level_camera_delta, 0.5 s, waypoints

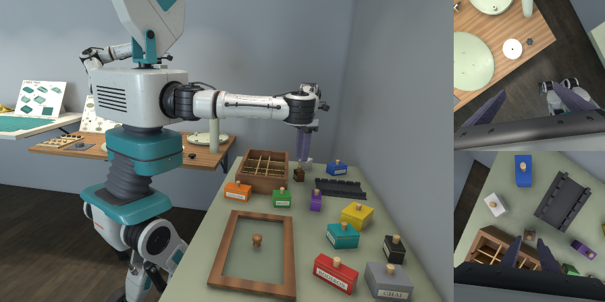R 307 375 1052, 0 100 0, 17 0 -99, 42. L -349 204 1420, 0 100 0, 78 0 -62, 128. Camera 480, 1 32 95, 100 -2 0

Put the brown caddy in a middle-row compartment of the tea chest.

R499546499500499500500 L500500500
